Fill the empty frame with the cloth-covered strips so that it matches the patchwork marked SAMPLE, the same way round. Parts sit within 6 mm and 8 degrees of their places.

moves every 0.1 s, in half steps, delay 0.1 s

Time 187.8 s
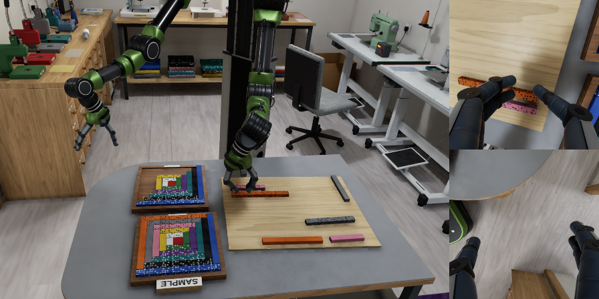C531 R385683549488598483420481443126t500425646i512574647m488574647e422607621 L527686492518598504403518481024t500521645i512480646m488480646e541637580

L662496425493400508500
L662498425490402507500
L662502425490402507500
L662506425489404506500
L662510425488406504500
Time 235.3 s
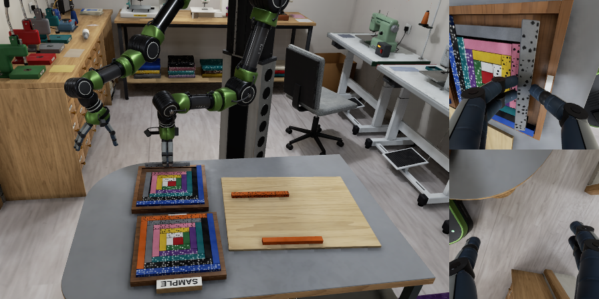C531 R384683550488598483420481443126t500425646i512574647m488574647e422607621 L455691537504594465489535593015t500516645i512484646m488484646e523638594

hold
hold
hold
L502510503
L502524506
L502530506
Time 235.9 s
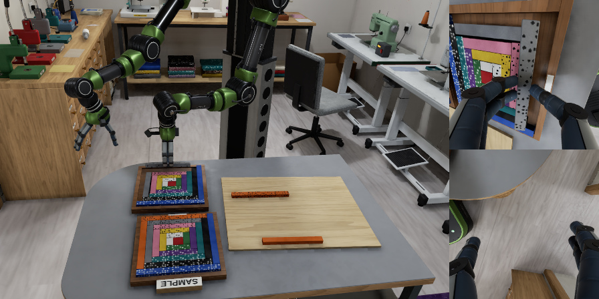C531 R384683549488598483420481443126t500425646i512574647m488574647e422607621 L455692537504594465489535593015t500516645i512484646m488484646e523638594

L502528503
L508520497
L511510492
L511504492
L506500495
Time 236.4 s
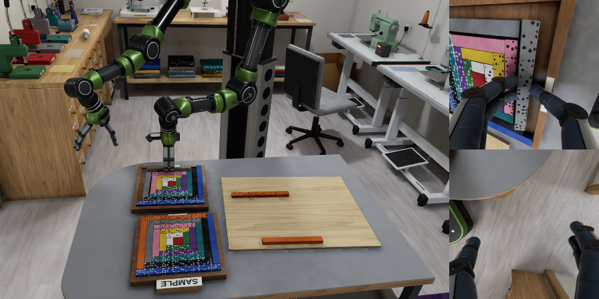C531 R384683549488598483420481443126t500425646i512574647m488574647e422607621 L456697536504594465489535593015t500516645i512484646m488484646e524639594

L503500500
L500500503
hold
hold
L500498503
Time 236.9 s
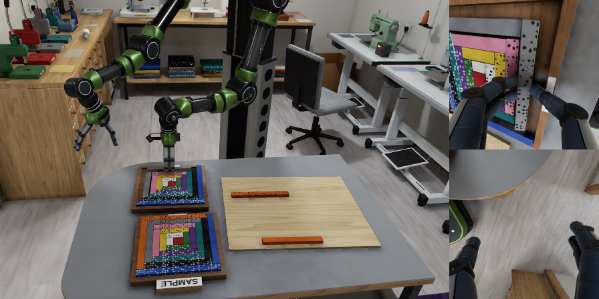C531 R384683550488598483420481443126t500425646i512574647m488574647e422607621 L457697536504593465489536593015t500516645i512484646m488484646e524639594

hold
hold
Lt500495499i500504499m500505499
Lt500499500i500501500m500501500
L501500502t500501500i500499500m500499500
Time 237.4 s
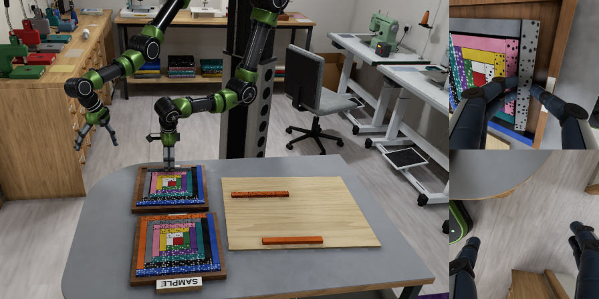C531 R384683549488598483420481443126t500425646i512574647m488574647e422607621 L456697536504593465489535593016t500517645i512484646m488484646e524639594

Lt500502500i500498500m500498500
Lt500503500i500497500m500497500
hold
Lm500498500
hold
L501496502
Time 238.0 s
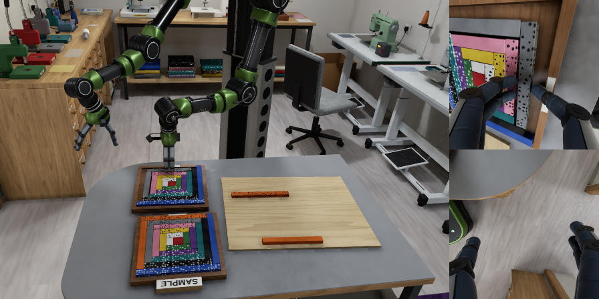C531 R384683549488598483420481443126t500425646i512574647m488574647e422607621 L456697536504594465489535593022t500520645i512481647m488481647e524639594

L501488502t500502500
L503478500500498500500
L512466496501494502500
L526458488501484502500
L548458474503468500500i500499500m500499500
L571460459506450501500
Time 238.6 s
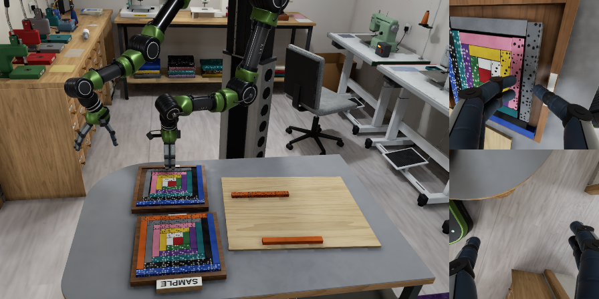C531 R384683550488598483420481443126t500425646i512574647m488574647e422607621 L458693536505594465486535593024t500522646i512480647m488480646e524639594

L597466442507432502500
L619474428508416504500
L634482419509404506500
L643488414509398506500
L649492412508394507500
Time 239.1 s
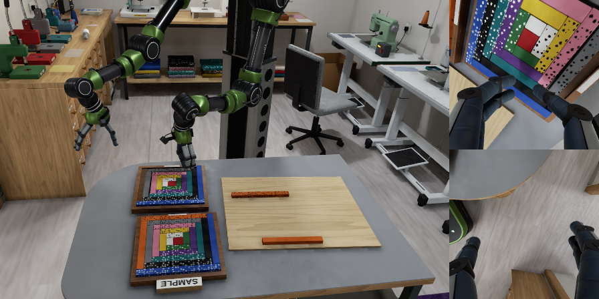C531 R384683549488598483420481443126t500425646i512574647m488574647e422607621 L476687524516595475446530578025t500522646i512480647m488480647e530639592

L651494411506394508500
L651496411504394509500
L651498411503394510500
L652500413500394510500
L652500413500396510500
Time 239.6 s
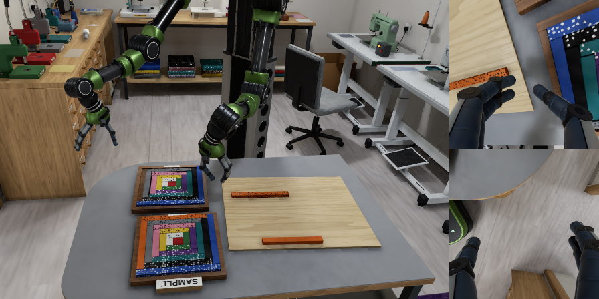C531 R385683549488598483420481443126t500425646i512574647m488574647e422607621 L506686506521598495405522523025t500522646i512480647m488480647e537639587

L654498411497396510500
L654498411494398509500
L655498413493400508500
L653498414493402508500
L653502414490406507500
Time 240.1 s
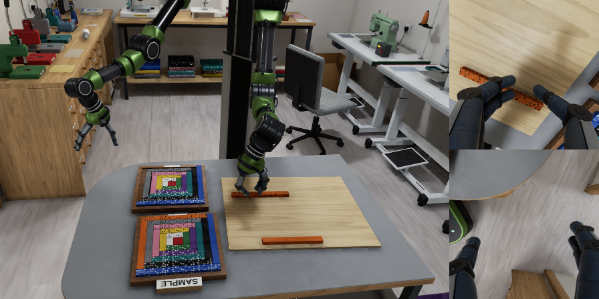C531 R385683549488598483420481443126t500425646i512574647m488574647e422607621 L536686489512599508412515455025t500522646i512480647m488480647e544637579

L652506413489408506500
L650510414488408504500
L650514414488410504500
L647518416488414501500
L639520422488420501500
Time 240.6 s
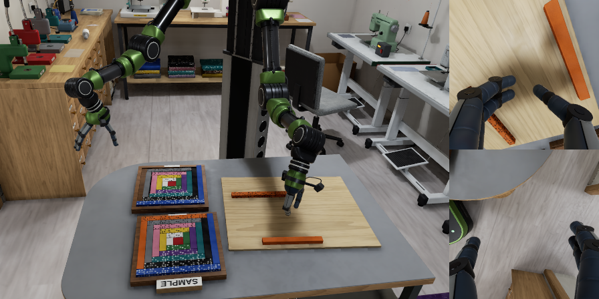C531 R385683549488598483420481443126t500425646i512574647m488574647e422607621 L566688471502600508457508410025t500522646i512480647m488480647e554632568

L621520431489432498500
L599520445490444497500
L570514460492460496500
L546510475495474496500
hold
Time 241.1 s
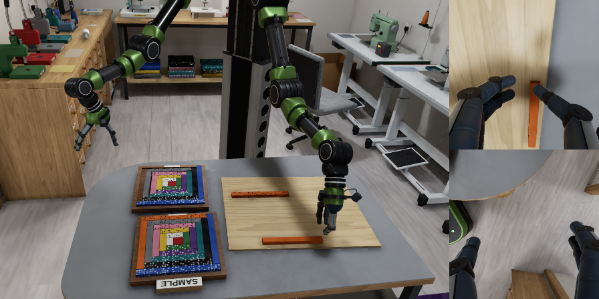C531 R385683549488598483420481443126t500425646i512574647m488574647e422607621 L589692458499600502502502400025t500522646i512480647m488480647e563623556

hold
hold
hold
hold
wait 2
L497496502
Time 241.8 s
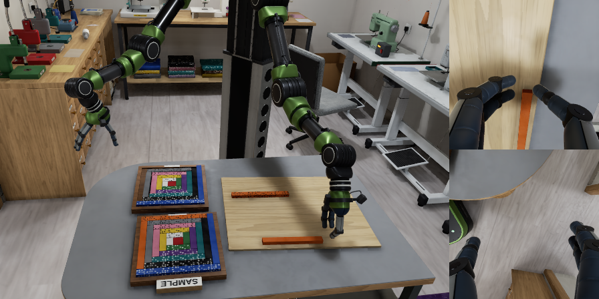C531 R385683549488598483420481443126t500425646i512574647m488574647e422607621 L592693456500600501507501400025t500522646i512480647m488480647e564621554

hold
hold
hold
hold
B505496500
B515487500
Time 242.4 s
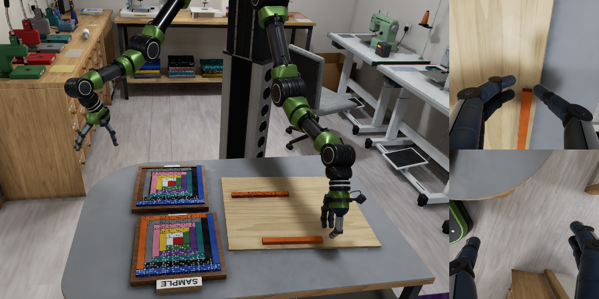C531 R385683549488598483420481443126t500425646i512574647m488574647e422607621 L592693456500600501507501400025t500522646i512480647m488480647e563621554

B527477501
B535469501
B540465501
B539466501
B532472501
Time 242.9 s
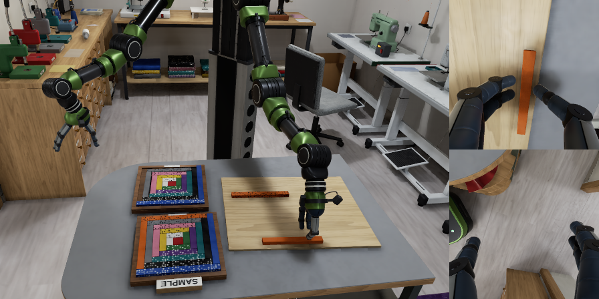C531 R363683546489598483420481443126t500425646i512574647m488574647e403606618 L570693453500600501508500400025t500522646i512480647m488480647e545622552

B520482500
hold
hold
hold
hold
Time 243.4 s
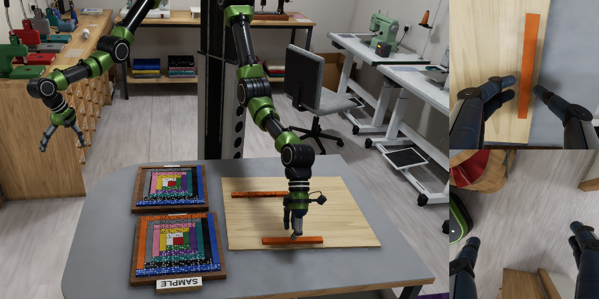C531 R355682545488598483421480442126t500425646i512574647m488574647e392608617 L562693452500600500508500400025t500522646i512480647m488480647e533621551

hold
hold
hold
hold
hold
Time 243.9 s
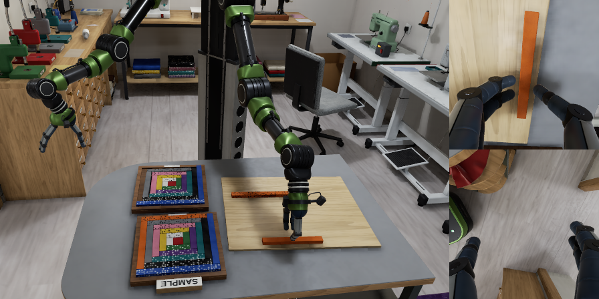C531 R354683545489598483420481443126t500425646i512574647m488574647e392607616 L561693452500600501508501400025t500522646i512480647m488480647e533621550

hold
hold
hold
hold
L501508502
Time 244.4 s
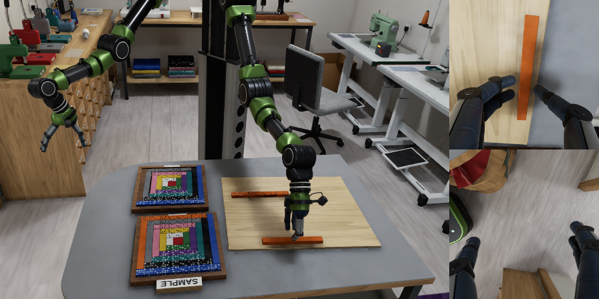C531 R355683545488598483421481442126t500425646i512574647m488574647e392607616 L562693452500600501508501400025t500522646i512480647m488480647e533621550

L504518499499498498500
L506528501
L503530500
L500526503
L500520503498500501500
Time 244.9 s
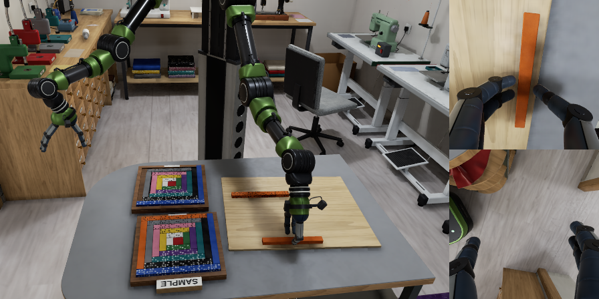C531 R355683545488598483421481442126t500425646i512574647m488574647e392607617 L563698452500600500509500400025t500522646i512480647m488480647e534620549

L500510503
hold
hold
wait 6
Lt500495500i500505500m500505500
hold
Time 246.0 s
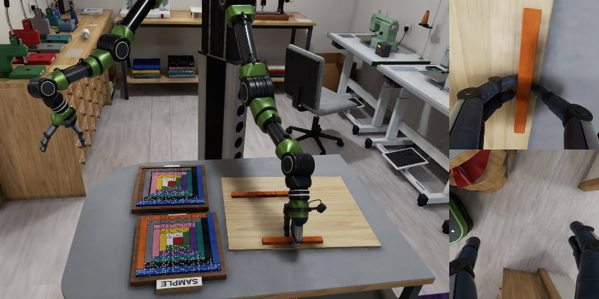C531 R355683545488598483421481442126t500425646i512574647m488574647e392607617 L563700451500600500509500400025t500522646i512480647m488480647e534619548

Lt500495500i500505500m500505500
Lt500495500i500505500m500505500
Lt500498499i500502499m500501499
Lt500495498i500504499m500504499
L501498504t500492496i500506497m500506497
Lt500491497
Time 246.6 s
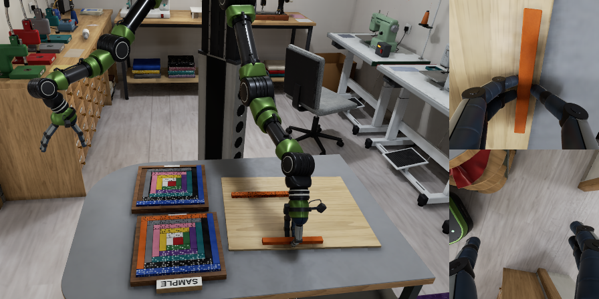C531 R355683545488598483421481442126t500425646i512574647m488574647e392607617 L563700452500600500509500400017t500517646i512484647m488483647e534619548

L501496504i500507497m500507497
L500492503m500507498
L500488503
L500484503t500492497i500507498
L494474505500502500500
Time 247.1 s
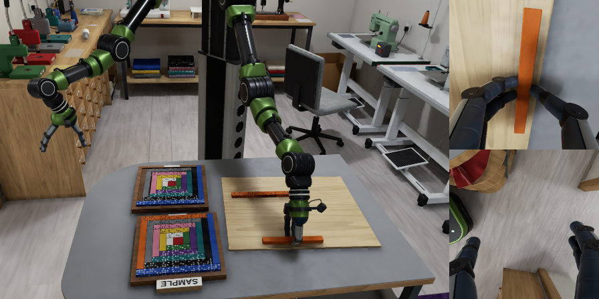C531 R355683545488598483421481442126t500425646i512574647m488574647e392607617 L563700452500600500509500400015t500516645i512484646m488484646e534619548

L486460511502504499500
L467450520502508499500
L445448529503514500500
L416454541503522500500
L390462553506532501500
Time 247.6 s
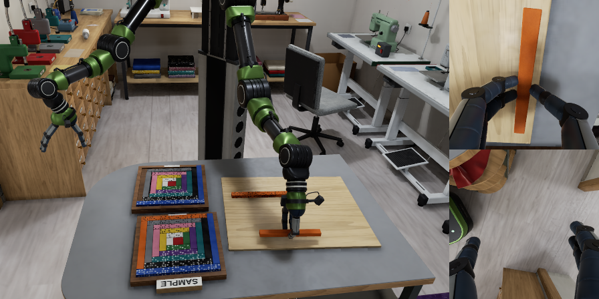C531 R355683545488598483421481442126t500425646i512574647m488574647e392607617 L559693454500600500505500400015t500516645i512484646m488484647e531624553

L367470563507538500500
L355478570507544500500
L346486574507546500500
L344492575507548500500
L342496577509550498500
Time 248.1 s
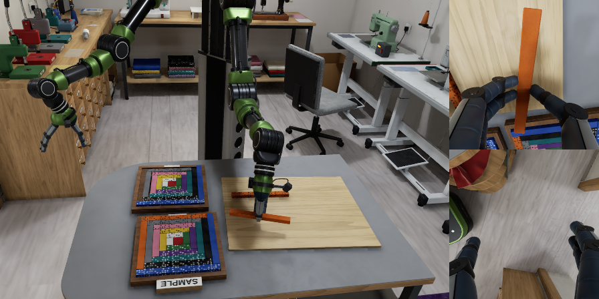C531 R355683545488598483421481442126t500425646i512574647m488574647e392607617 L534687465502600504480504402015t500516645i512484646m488484647e521633566

L342498577509552498500
L342500577509554498500
L342500577506554498500
L342498577506556498500
L342498577506558498500
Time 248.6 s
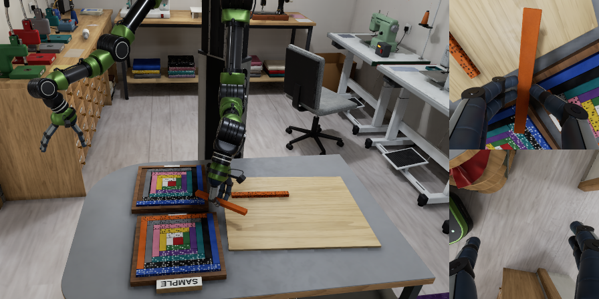C531 R355683545488598483421481442126t500425646i512574647m488574647e392607616 L503687480506600508447509415015t500516645i512484646m488484647e513637577

L341498575506558495500
L341502578506558495500
L340502576506560495500
L342504577505560496500
L344506575505560496500
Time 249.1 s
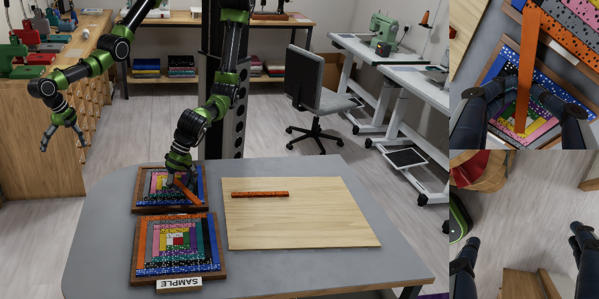C531 R355683545488598483421481442126t500425646i512574647m488574647e392607616 L471687494513599508419515443015t500516645i512484646m488484647e506639582

L346508574504558495500
L359508569502552496500
L377508560502546496500
L405506547502536499500
L434506535502526499500
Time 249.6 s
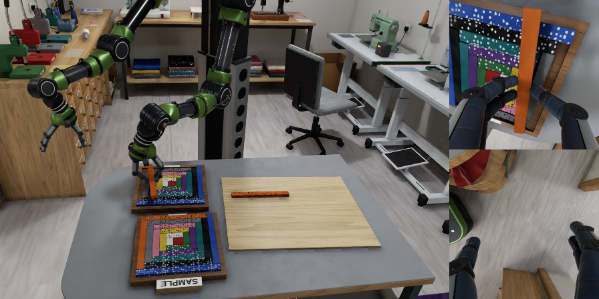C531 R354683545488598483421481442126t500425646i512574647m488574647e392607617 L442689508519598504405519477015t500516645i512484646m488484647e497637581

L460502523
L480500513
hold
hold
hold
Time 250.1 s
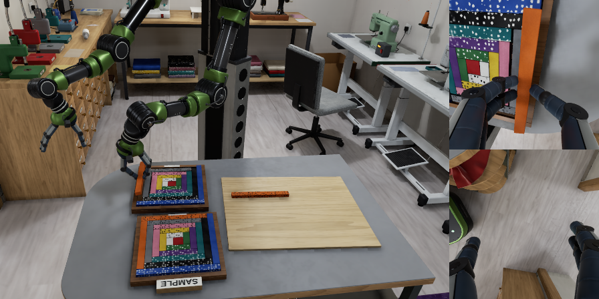C531 R354683545488598483421481442126t500425646i512574647m488574647e392607617 L433690512520598502403520489015t500516645i512484646m488484647e493636581

hold
hold
L501500502
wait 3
L496514501
L493528500
L493534500500502500500
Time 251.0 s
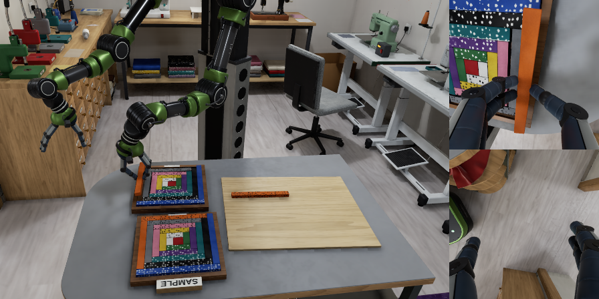C531 R354683545488598483421481442126t500425646i512574647m488574647e392607617 L433691512520598502403520488015t500516645i512484646m488484647e493636581

L496530501
L500520500
L506510501
L513502498
L518500497
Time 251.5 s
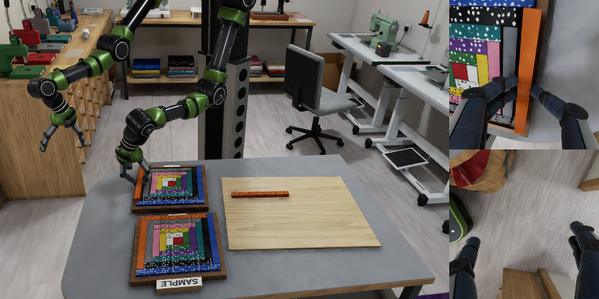C531 R354683545488598483421481442126t500425646i512574647m488574647e392607617 L432696512520598503403520489015t500516645i512484646m488484647e493636580

L515498496
hold
L504498502
L501498504
hold
hold
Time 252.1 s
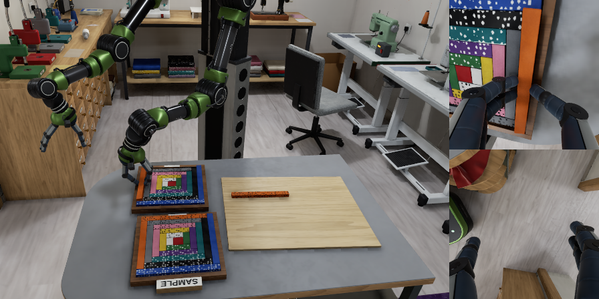C531 R354683545488598483421481442126t500425646i512574647m488574647e392607617 L434696511520598502403520489015t500516645i512484646m488484646e494636580

hold
Lt500495498i500506498m500506498
Lt500498499i500502499m500502499
Lt500501500i500499500m500499500
Lt500502500i500498500m500498500
Lt500503500i500496500m500496500
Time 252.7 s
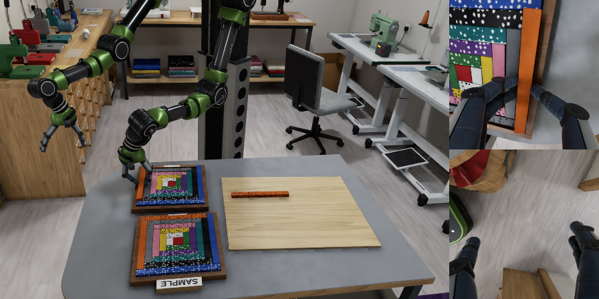C531 R354683545488598483421481442126t500425646i512574647m488574647e392607617 L434696511520598502403520489018t500518645i512483647m488483647e494636580

hold
Lt500502500
hold
Lt500501500
L501492502
L501482502t500501500
L511468502500496500500
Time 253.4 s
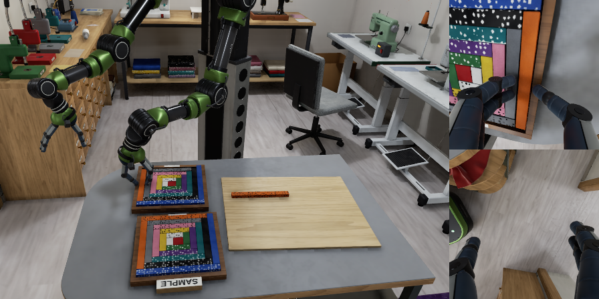C531 R354683545488598483421481442126t500425646i512574647m488574647e392607617 L434696511520598502403520489024t500521645i512480647m488480647e494636580

L526460501501490502500
L553456500500482503500
L582458498499472506500
L615464496498460507500
L645472496498448507500
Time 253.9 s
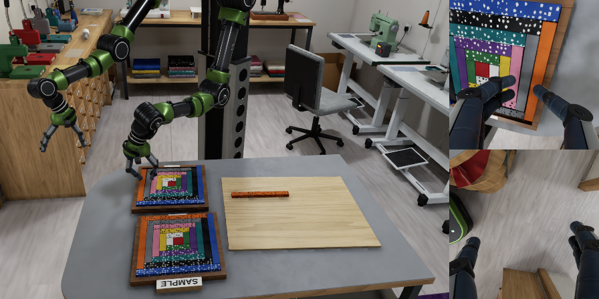C531 R354683545488598483421481442126t500425646i512574647m488574647e392607617 L441689511518598504403519482025t500522645i512480647m488480647e497638583

L665480496498438507500
L678486496498432507500
L683492497495426506500
L686496497494424505500
L688502496492420503500
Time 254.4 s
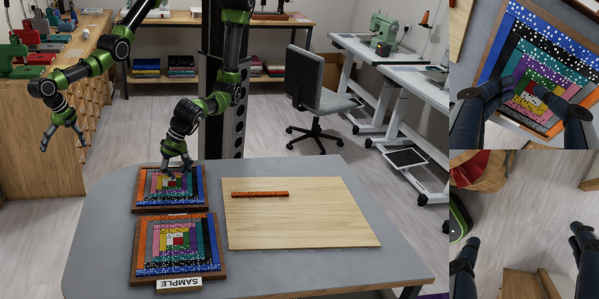C531 R355683545488598483421481442126t500425646i512574647m488574647e392607617 L472685510510599508418513444025t500522645i512480647m488480647e510642595

L688506496492418503500
L688512496491418504500
L686518497491418502500
L682522495490420500500
L675526496492422499500
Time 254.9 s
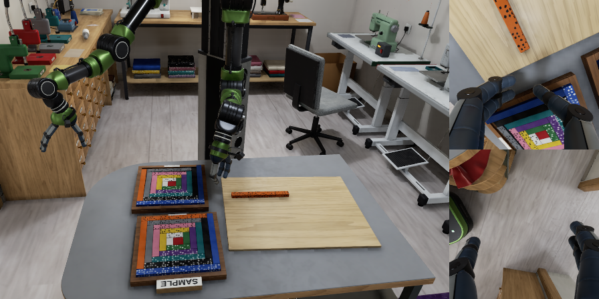C531 R355683545488598483421481442126t500425646i512574647m488574647e392607616 L508686508501600506460506409025t500522645i512480647m488480647e514642607

L656528497492432499500
L630526499493444498500
L596520500493458498500
L564514499495472496500
L537508499
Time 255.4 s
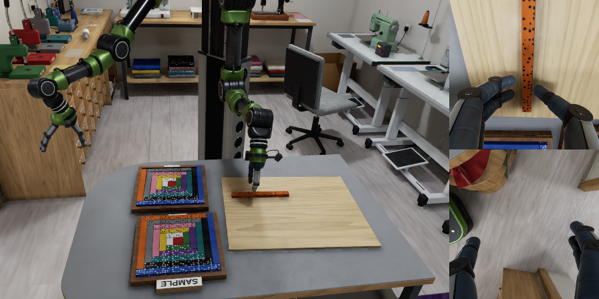C531 R355683545488598483421481442126t500425646i512574647m488574647e392607616 L537692508499600501503501400025t500522645i512480647m488480647e514642607

hold
hold
hold
hold
hold
L501510502
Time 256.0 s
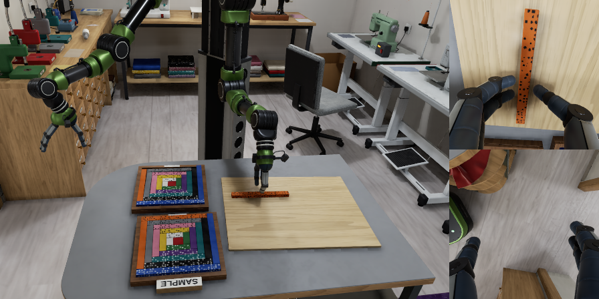C531 R355683545488598483421481442126t500425646i512574647m488574647e392607616 L542693507500600500510500400025t500522645i512480647m488480647e514642607

L500520500
L500530500
L501534502
L501530502
L500522503
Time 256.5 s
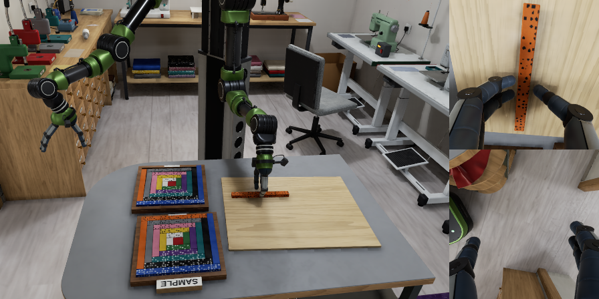C531 R355683545488598483421481442126t500425646i512574647m488574647e392607616 L542698507500600500510500400025t500522645i512480647m488480647e514642607

L500512503
hold
hold
hold
Lt500496500i500504500m500504500
Li500505500m500505500
